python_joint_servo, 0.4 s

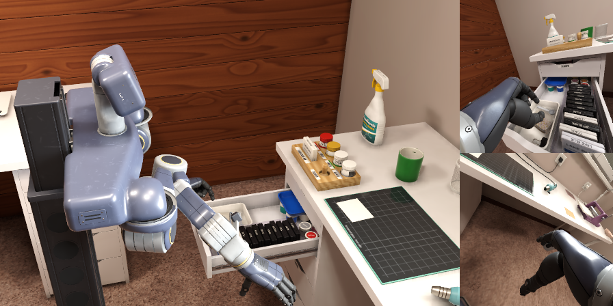R joints -70 78 101 142 -43 -70 -54, 346 -247 277, 3 1 -100, 92 -39 2, 96, tips 15 -12 123, 21 106 124, 4 106 125, -13 107 122, -28 104 102. L joints -1 -55 14 125 -30 -6 73, 316 290 175, 59 -14 -79, -69 -60 -41, 10, tips 14 -29 124, 15 -64 126, 6 -43 74, -10 -40 66, -22 -39 59. Torso joints 382. Base. Camera 36 -1090 1254, 21 82 -53, 97 -25 0
right.servo_j([-1.220, 1.355, 1.760, 2.486, -0.749, -1.228, -0.950])
right.gripper.move(0.096)
right.move_thumb(0.015, -0.012, 0.123)
right.move_index(0.021, 0.106, 0.124)
right.move_middle(0.004, 0.106, 0.125)
right.move_ring(-0.013, 0.107, 0.122)
right.move_little(-0.028, 0.104, 0.102)
left.servo_j([-0.019, -0.961, 0.249, 2.188, -0.525, -0.106, 1.277])
left.gripper.move(0.010)
left.move_thumb(0.014, -0.029, 0.124)
left.move_index(0.015, -0.064, 0.126)
left.move_middle(0.006, -0.043, 0.074)
left.move_ring(-0.010, -0.040, 0.066)
left.move_little(-0.022, -0.039, 0.059)
torso.move(0.382)
base.move(0.000, 0.000, 0.000)

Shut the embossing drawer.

left.servo_j([0.217, -1.004, 0.362, 1.781, -0.466, 0.651, 1.209])
left.move_thumb(0.014, -0.029, 0.125)
left.move_index(0.015, -0.065, 0.126)
left.move_little(-0.021, -0.040, 0.060)
